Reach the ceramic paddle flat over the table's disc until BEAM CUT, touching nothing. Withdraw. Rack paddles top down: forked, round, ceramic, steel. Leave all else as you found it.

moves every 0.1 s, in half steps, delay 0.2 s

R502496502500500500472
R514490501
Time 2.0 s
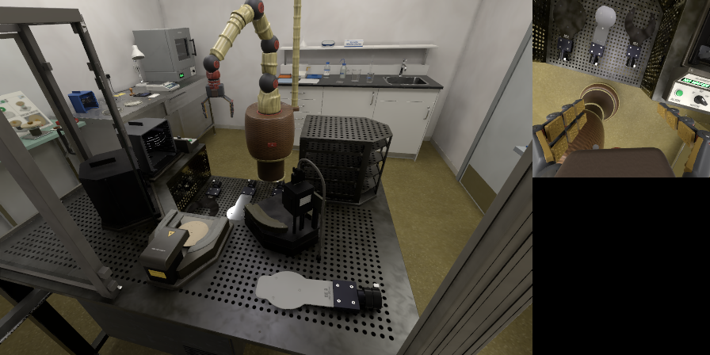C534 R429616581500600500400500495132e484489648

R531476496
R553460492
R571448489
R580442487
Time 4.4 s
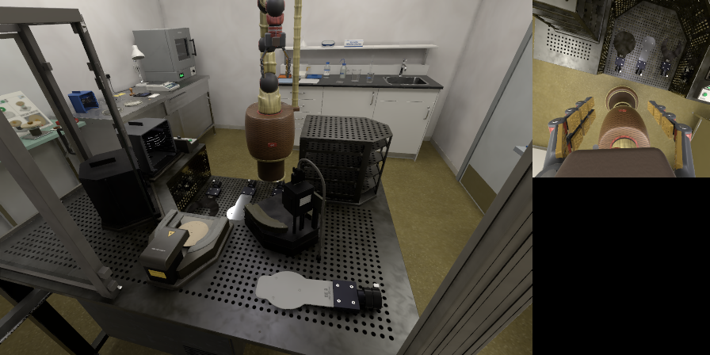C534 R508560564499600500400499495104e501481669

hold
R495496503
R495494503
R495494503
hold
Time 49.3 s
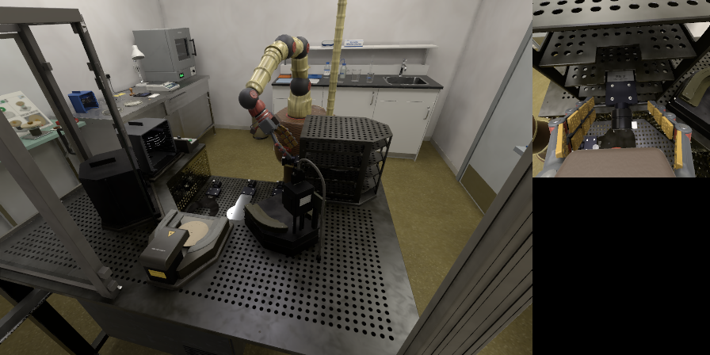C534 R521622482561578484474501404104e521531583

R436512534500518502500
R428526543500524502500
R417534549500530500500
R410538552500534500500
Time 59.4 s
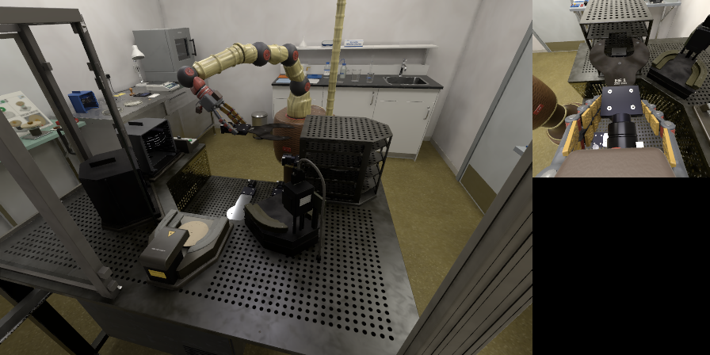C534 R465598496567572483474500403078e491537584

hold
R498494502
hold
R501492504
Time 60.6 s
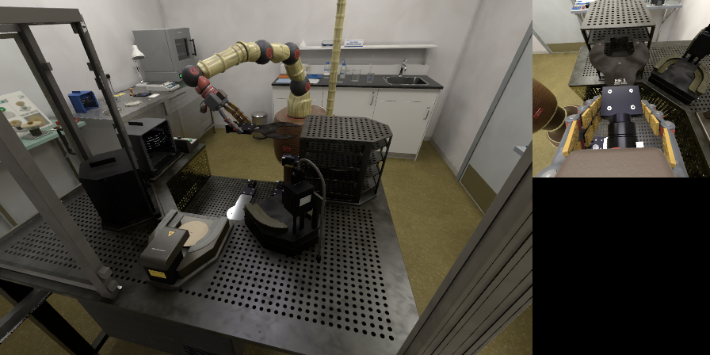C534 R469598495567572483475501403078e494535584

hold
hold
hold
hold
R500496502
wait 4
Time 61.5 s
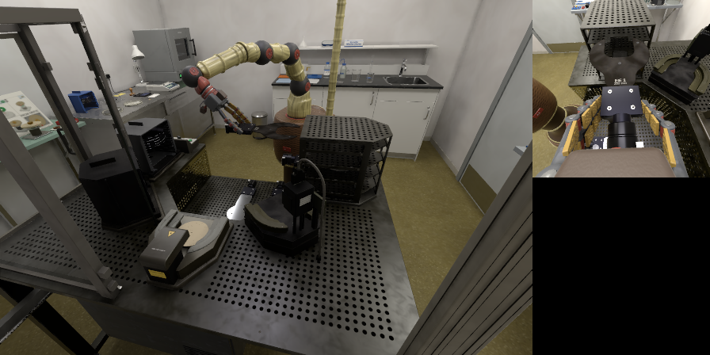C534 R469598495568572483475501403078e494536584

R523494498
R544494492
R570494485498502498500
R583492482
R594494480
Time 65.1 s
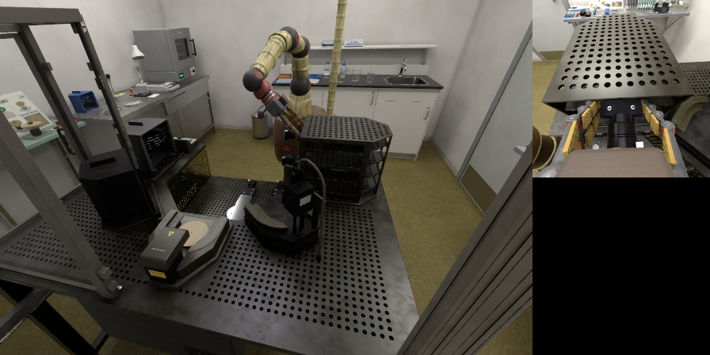C534 R531601479568572482474500403078e525523585

hold
hold
R495496505
R476498508
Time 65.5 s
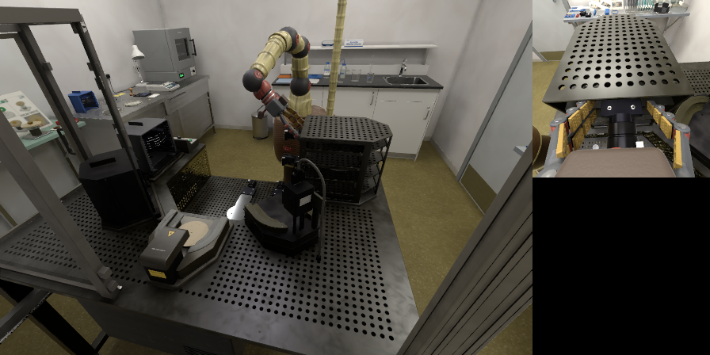C534 R531601479568571482474500403104e525523585

R453500511
R434502514
R424500516
R424498516
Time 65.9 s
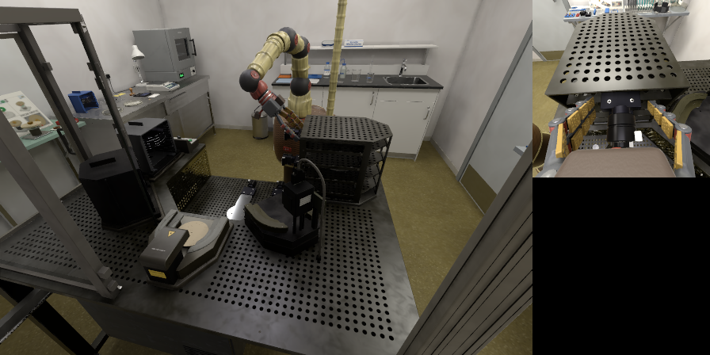C534 R526601480568571482474500403104e522524585

R433498511
R452500497
R471504480
R481508462
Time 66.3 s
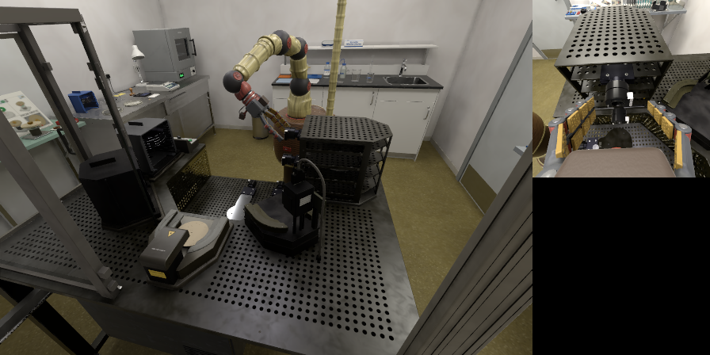C534 R510602482568571482474500403104e515526584

R489508453
R500506459
R514502472
R529496485
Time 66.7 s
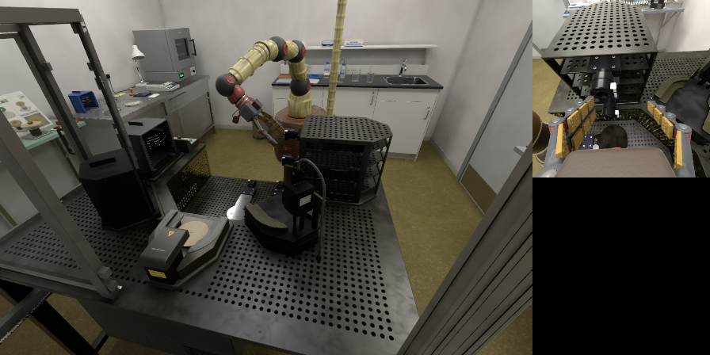C534 R505603475568571483475501403104e511533576

R540492494
R544494494498502500500
R544496492
R540498492
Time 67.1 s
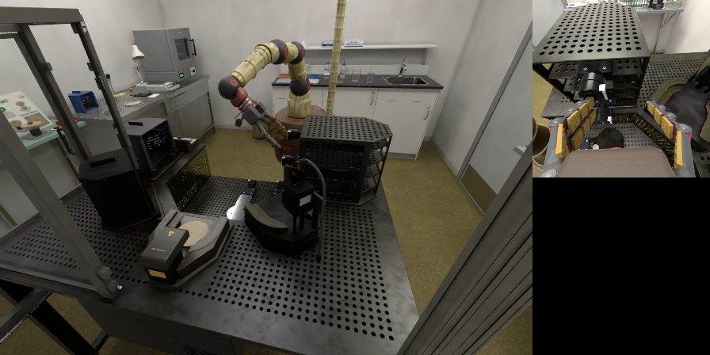C534 R509604470568571483475501403104e512534574

R534498494
hold
R506496503
hold
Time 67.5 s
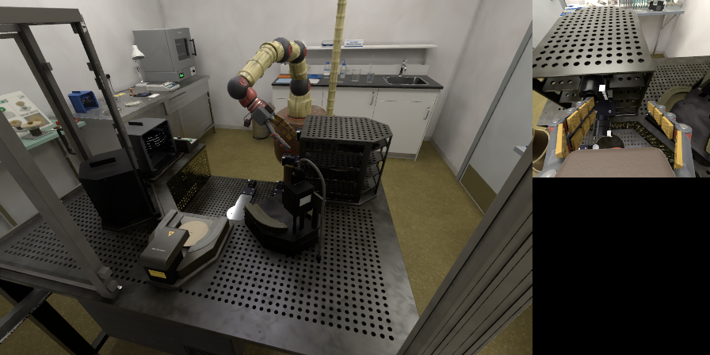C534 R518604467568571482474500403104e516533573

hold
hold
hold
hold
R480490508
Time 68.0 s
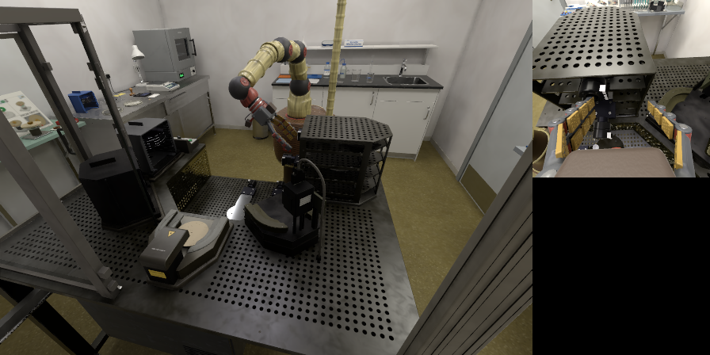C534 R519604467568571482475500403104e517533573

R456482516
R432478523500504500500
R425480530500506502500
R438490535501508504500
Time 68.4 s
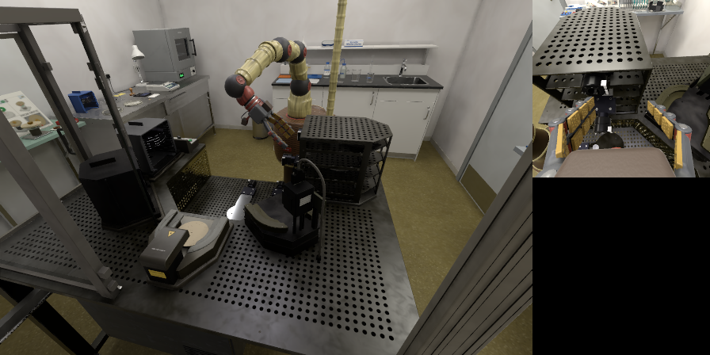C534 R513602469568571482474500403104e515533574

R464500540501512504500
R485516548503518507500
R495524556504522509500
R498530565506528511500
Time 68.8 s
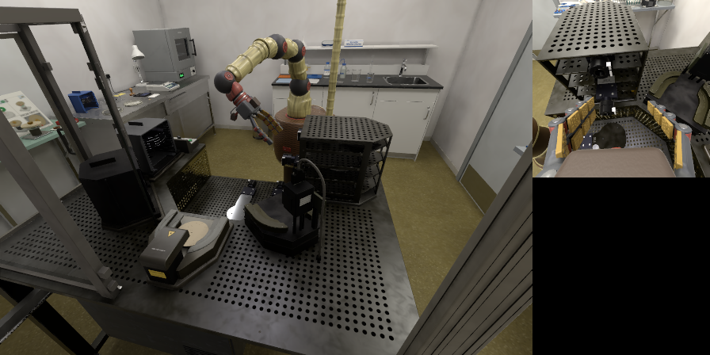C534 R502602476565573477466500406104e511530579

R497534569506532513500
R497536569508534514500
R500536565508534512500
R503536560510534510500
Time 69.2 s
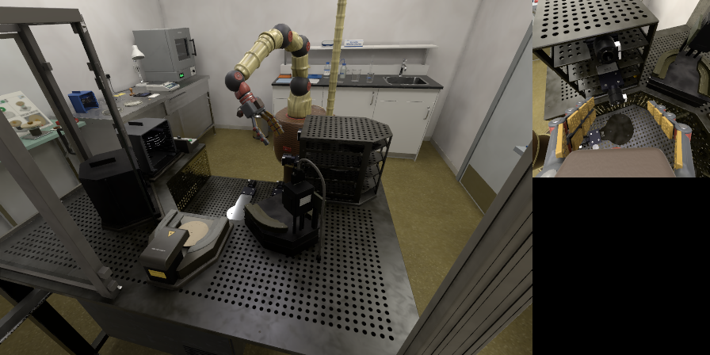C534 R502608488554578468449500414104e518520594

R503536556510534510500
R506534552510534510500
R508534551511536508500
R509532549511536508500
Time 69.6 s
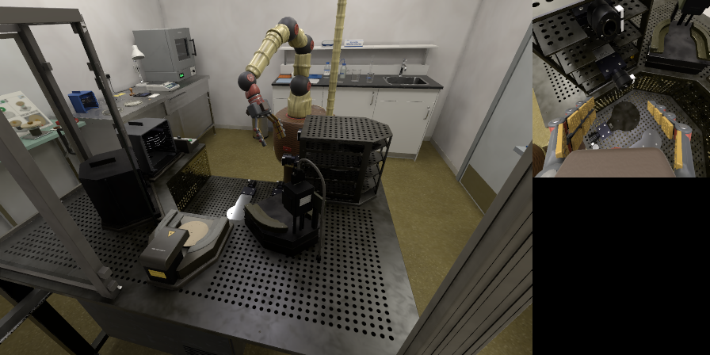C534 R502618502536584460427500432104e527514608

R510532545509534506500
R512532541509534506500
R513532537511536504500
R516530532511536504500
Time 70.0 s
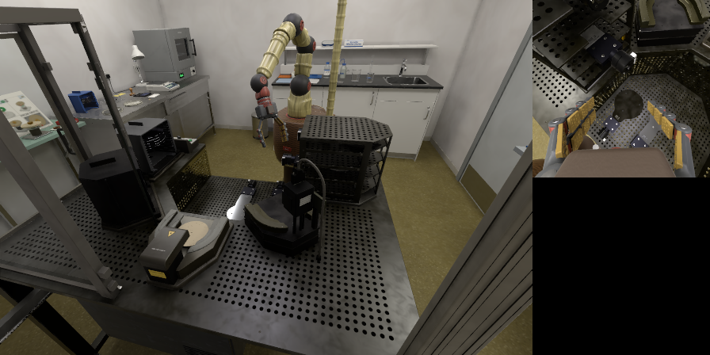C534 R505626511521588458411500454104e534510617

R517530530511534504500
R519532530510534502500
R519534528508536502500
R519544530508536500500
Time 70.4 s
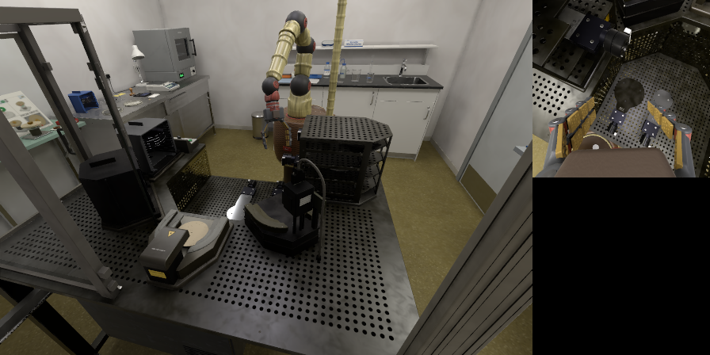C534 R508633518508592462402499479104e539508621

R518554532508536500500
R516572534506536499500
R512588533502534500500
R508598534498528500500
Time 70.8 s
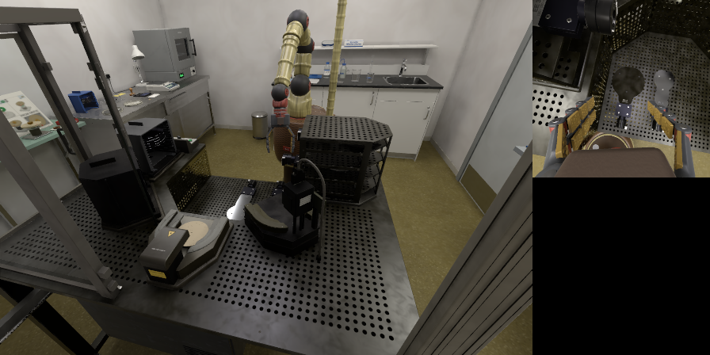C534 R512644523498594466400500506104e541507619

R504600531494522501500
R501604529491516502500
R497598524491510502500
R497566516493504503500
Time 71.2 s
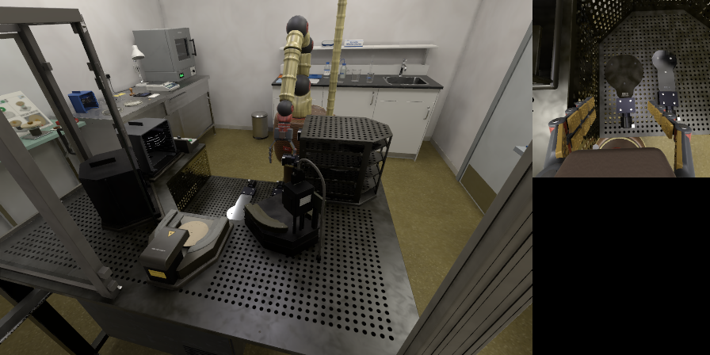C534 R514666530491594466403500526104e539513610

R498532510494502501500
R497514506
R497514507
R497514504498500502500
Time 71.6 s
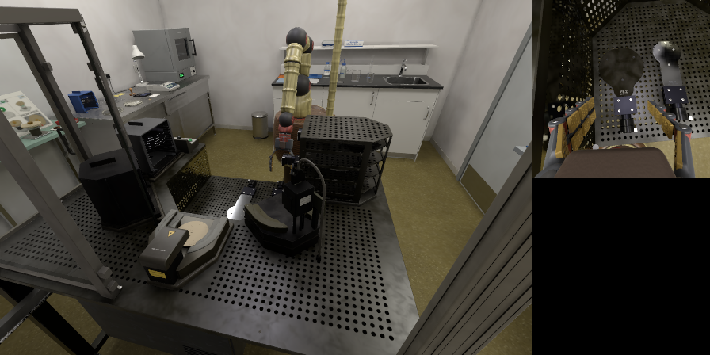C534 R514679532488592462404500529104e539525609

R497516504
R499516506498500502500
R497514506
R490514508497500504500
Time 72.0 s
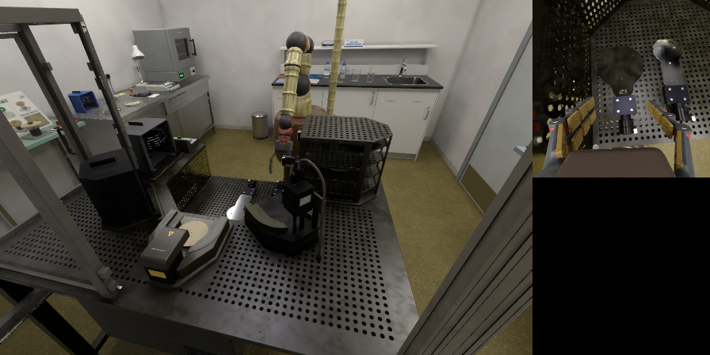C534 R513683533487591462404499529104e539530611

R488514508
R501520504496500499500
R506544501494500497500
R503570505494498499500
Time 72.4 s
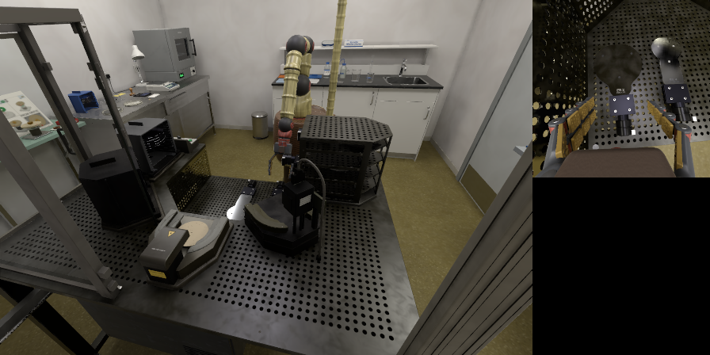C534 R512687533486591460404498530104e539534611

R501570504
R499548504
R499522506
hold
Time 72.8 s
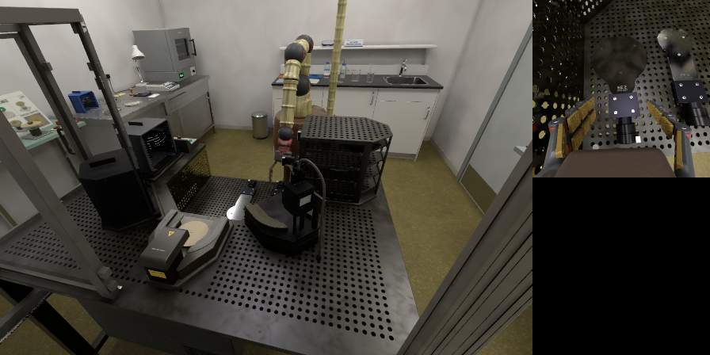C534 R513700533487590458404499529104e536542604

hold
hold
hold
hold
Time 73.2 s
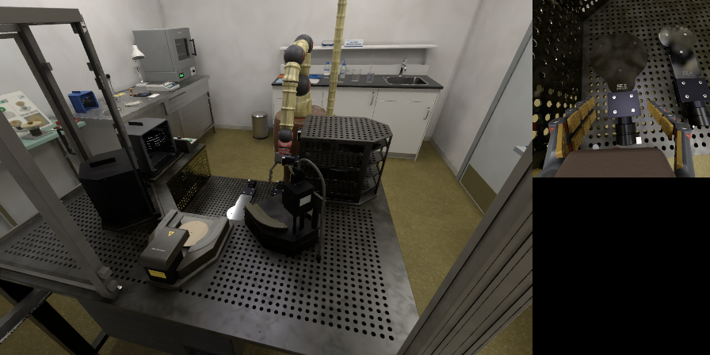C534 R513702534487590458404499529104e536544602

hold
R498496500
hold
hold
hold
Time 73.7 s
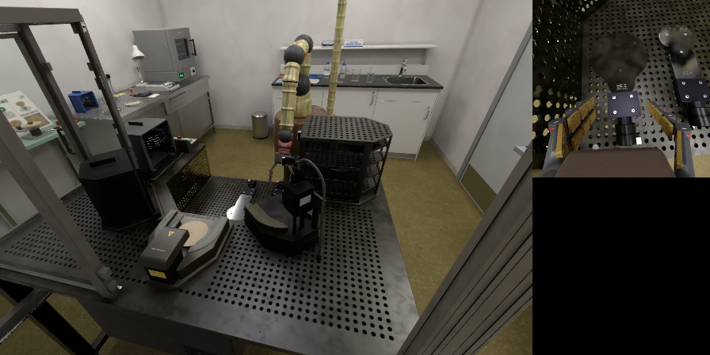C534 R512702534487590458404499529104e536544602

hold
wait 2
R496500511500496500500
R494504519500492500500
R496516511500492500500
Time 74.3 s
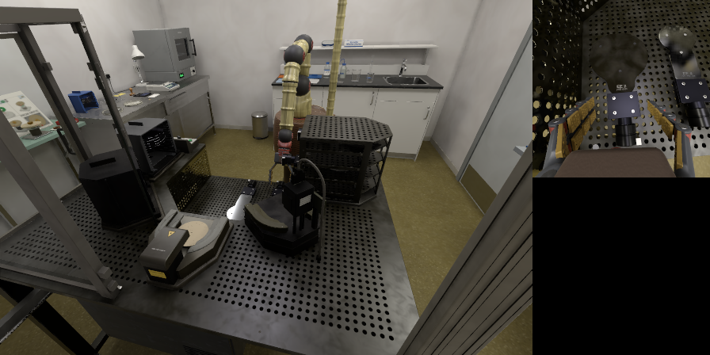C534 R512702534487590458404499529104e535544602

R497526495
R494536487
R495540485
R497538485
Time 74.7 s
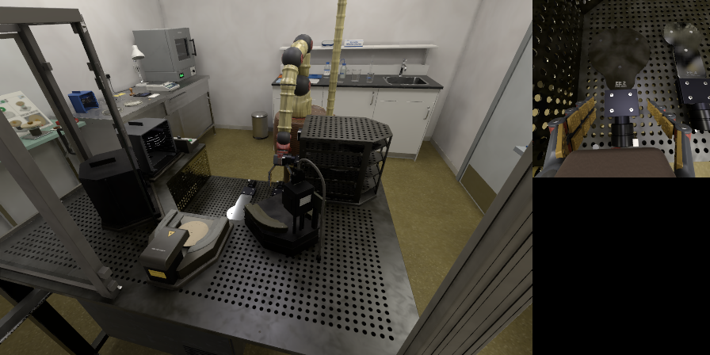C534 R511707534489590457403499524104e533546599

R496530489
R497514495
hold
hold
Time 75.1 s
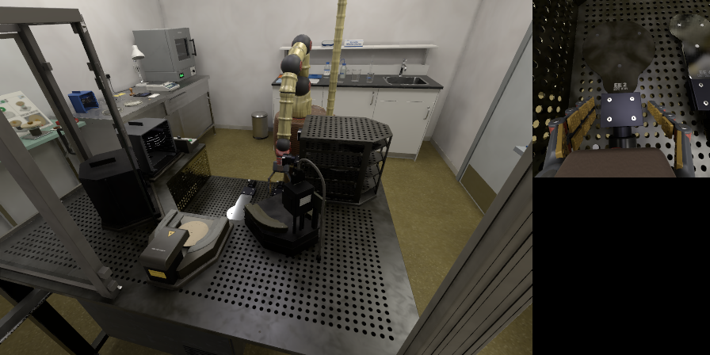C534 R510715531489590458403499524104e531554594

R501498504
R502498502500500500460
R500498502500500500460
R500496502500500500460
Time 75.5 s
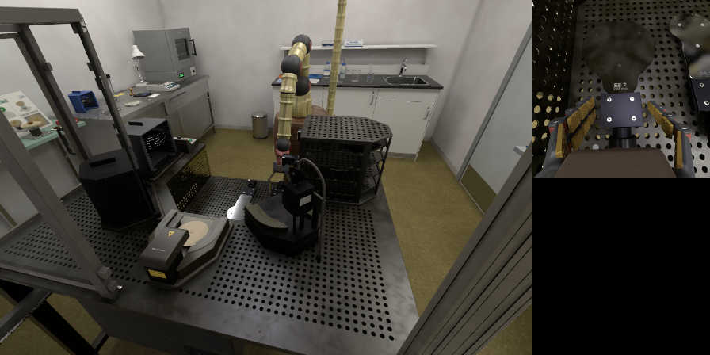C534 R510715531489590457403499524104e531555594

hold
hold
R500498502498500500460
R500498502498500500462
hold
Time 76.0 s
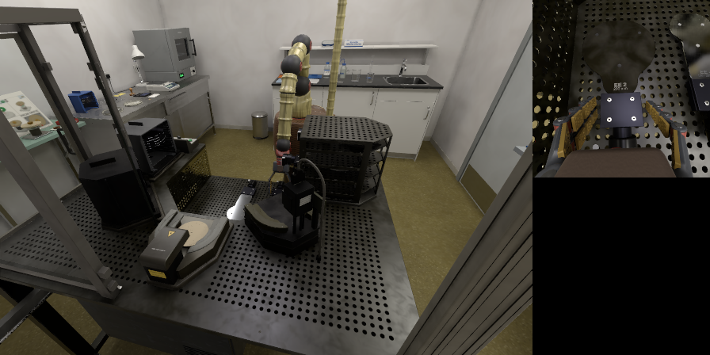C534 R510715531488590457403499524093e531555594

hold
hold
R500492502
R500474500
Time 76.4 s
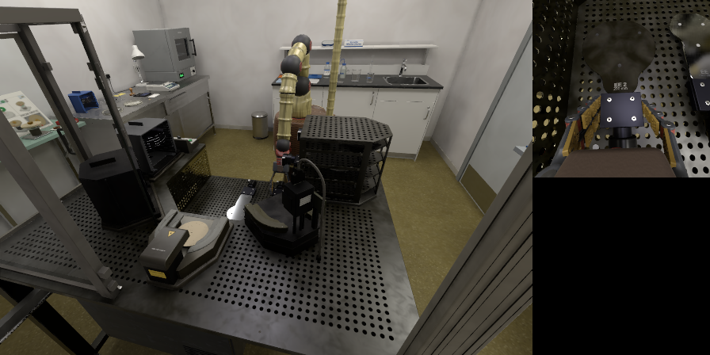C534 R510716531489590457403500524078e531555594

R498452498498500500500
R496430489492500500500
R494420487487500502500
R495428485487500504500
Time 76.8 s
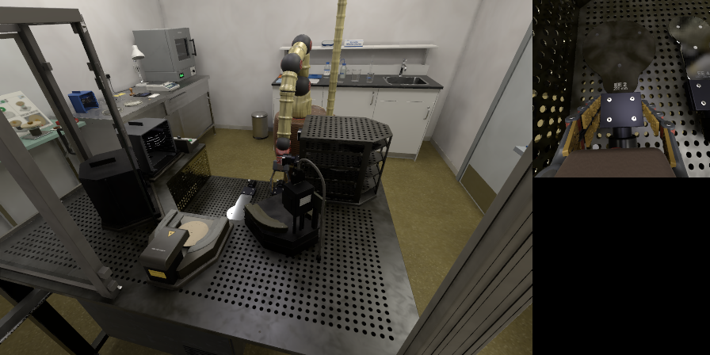C534 R510712531489590457403500524078e531551595

R496448487491500502500
R497472493494500501500
hold
hold
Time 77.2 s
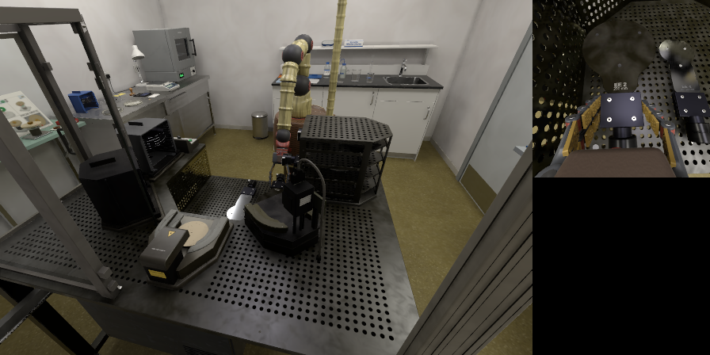C534 R510699529488587451403500524078e533542600

R500492502
hold
hold
hold
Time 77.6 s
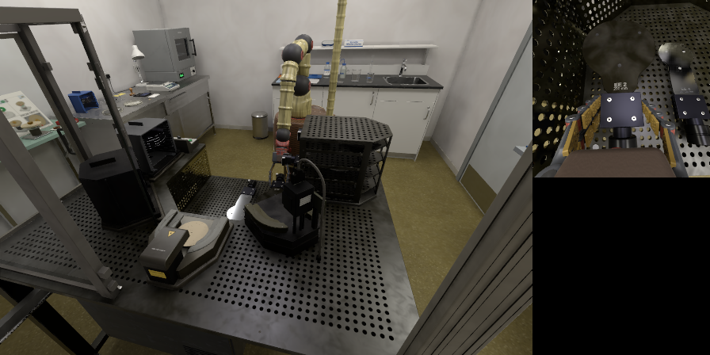C534 R510698528488586450403500524078e533542600

R499492504
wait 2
R500492502
hold
R497482495498502502500
R491466482496506501500
R486444465496510501500
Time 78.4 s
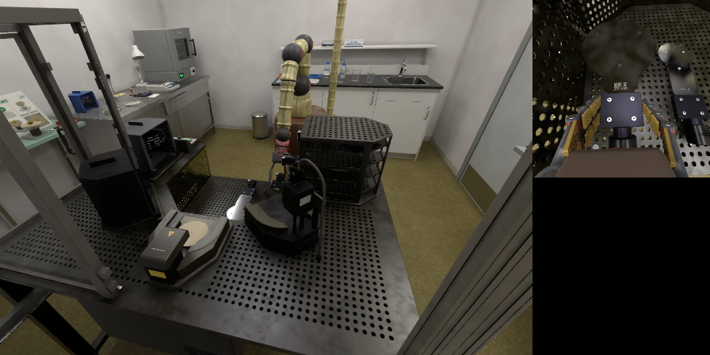C534 R510698528488586450403500524078e533542600

R484430454498510500500
R486428455500508500500
R486438465500506500500
R477448469500504498500
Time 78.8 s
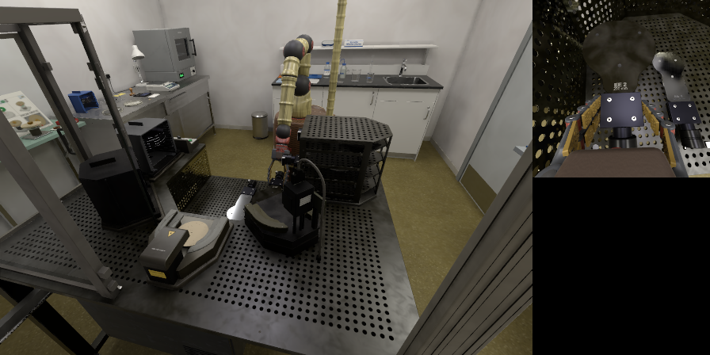C534 R507689521484586451405500531078e535537603

R462448466504506499500
R446448461509506498500
R438444461507502497500
R437442467505496497500e469488482
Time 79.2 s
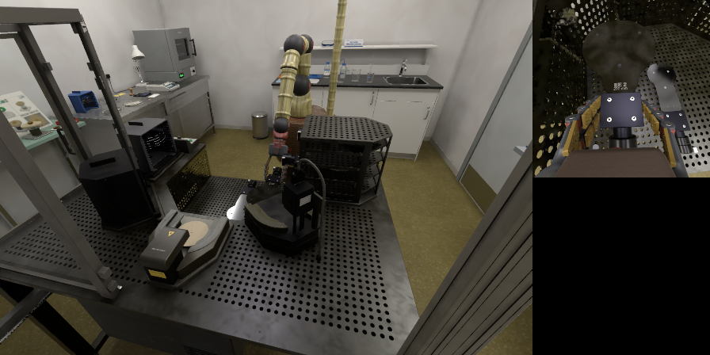C534 R502678513483588455406500535078e535532602

R438442476500488498500
R436442481498480502500
R433442487495472503500
R427436488493466505500
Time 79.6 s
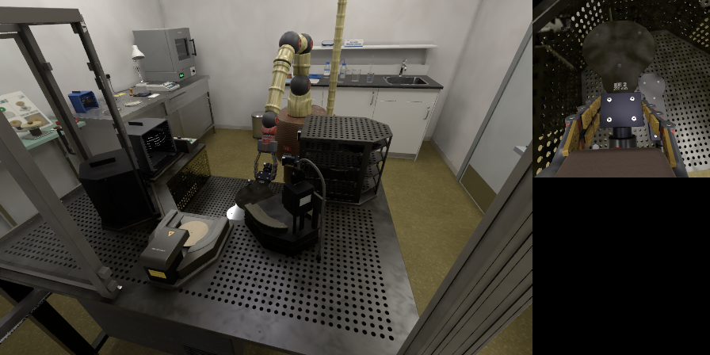C534 R489668505487591460405501532078e529529599

R425436487493464503500
R425438487495464503500
R429438486495464503500
R435438487494464501500
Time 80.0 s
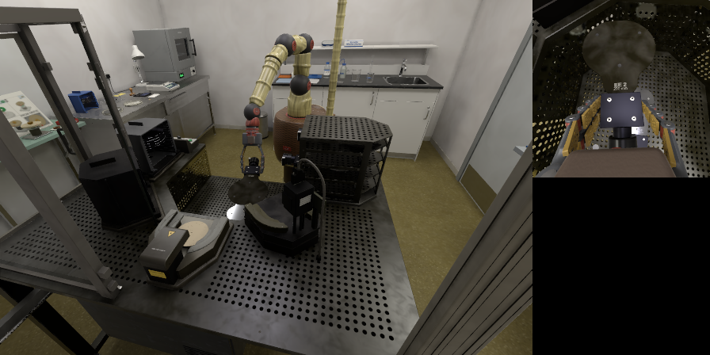C534 R474656502498590456400501507078e523531603

R439438490494466501500
R443440491494466501500
R449442492496466501500
R454446493496464501500
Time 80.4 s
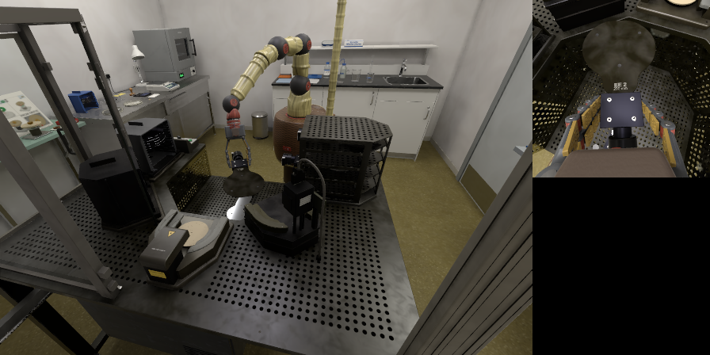C534 R460644499511589455402501478078e513534601

R461446492494464499500
R467446493496466499500
R473448495496466499500
R480450496496464499500
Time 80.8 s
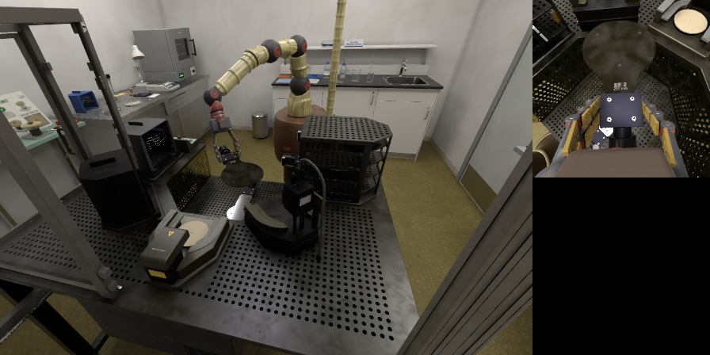C534 R449633496524587458413500451078e503537597

R490452500496464499500
R500456500496464499500
R510458500498464498500
R522462502498464498500
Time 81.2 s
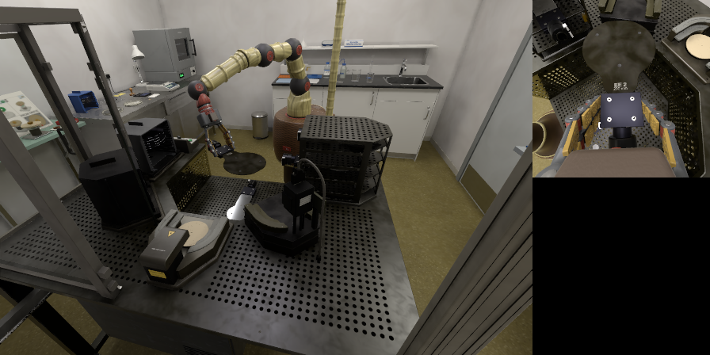C534 R445625495534587464427500432078e495540592

R534464505498464500500
R547468509498466500500
R559472511498468498500
R566478509500472498500
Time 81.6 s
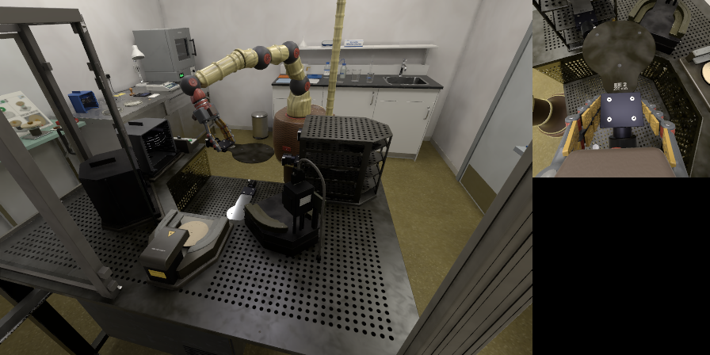C534 R448617495544586476452500412078e492542587

R564484504500480498500e516506481
R561488500500486498500e517506485
R553494498e515504487
R538490495
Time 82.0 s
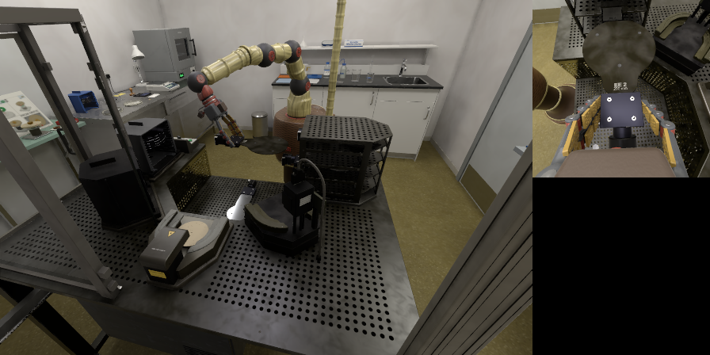C534 R461613496548586486472500404078e497539585

R518492500
hold
hold
hold
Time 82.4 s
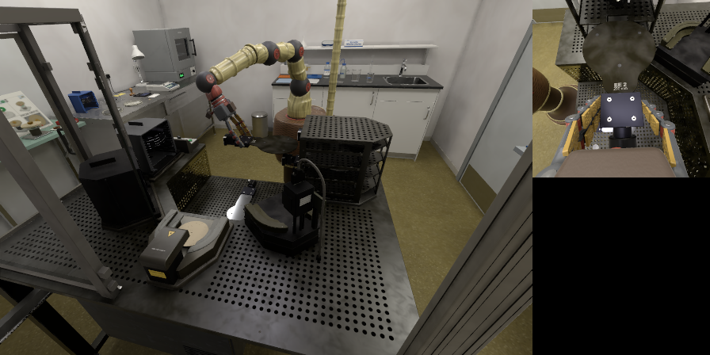C534 R470613495548587487474500403078e502537586

hold
hold
R503490507500498498500
hold
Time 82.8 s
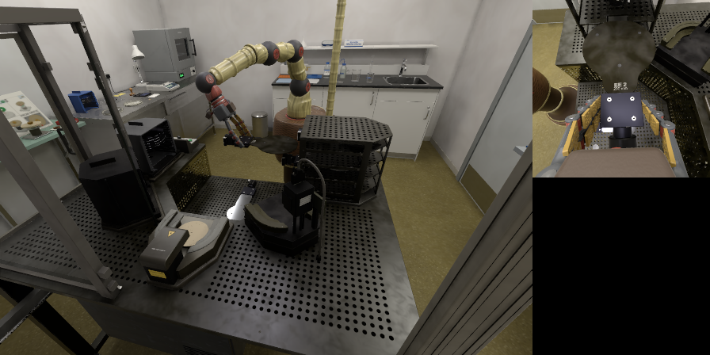C534 R469614495549586487474500403078e502537585

hold
hold
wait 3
R521494498498500498500
R544494492
